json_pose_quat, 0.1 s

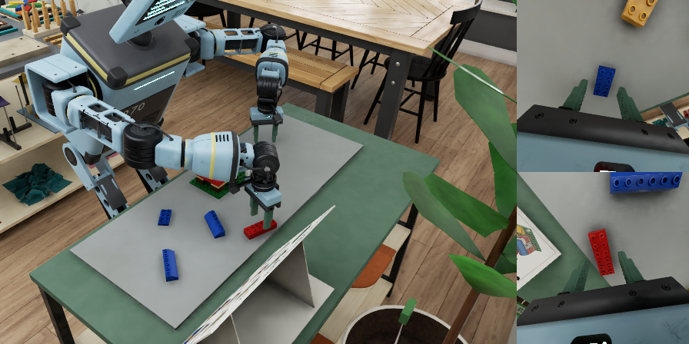R 648 -82 59, -1 0 -100, -94 34 1, 54. L 408 281 48, 0 0 -100, -70 -72 0, 54. Base. Camera 1175 -880 938, -45 66 -60, 81 59 4
{"right": {"position": [0.648, -0.082, 0.059], "rotation": [0.006, 0.574, -0.819, -0.003], "gripper": 0.054}, "left": {"position": [0.408, 0.281, 0.048], "rotation": [0.000, 0.927, -0.376, -0.003], "gripper": 0.054}, "base": [0.000, 0.000, 0.000]}

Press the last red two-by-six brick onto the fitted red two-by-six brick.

{"right": {"position": [0.648, -0.082, 0.055], "rotation": [0.005, 0.573, -0.820, -0.003]}, "left": {"position": [0.408, 0.282, 0.048]}}
